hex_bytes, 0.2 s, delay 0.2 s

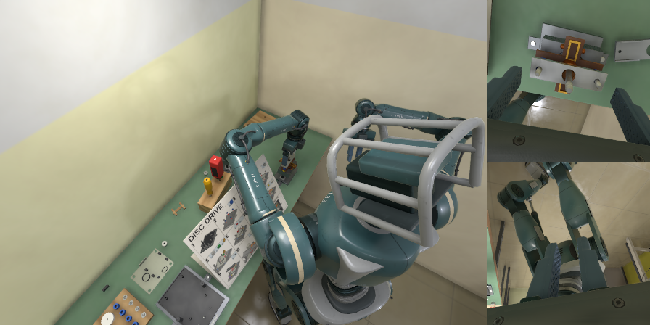R 441 763 589, -3 87 -50, 100 0 -5, 20. L 194 808 646, -1 100 1, 55 0 84, 98. Base. Camera 958, -1 80 60, 100 1 0

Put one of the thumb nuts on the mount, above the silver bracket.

800800800800800800D1581E7E3763800800800790800800800
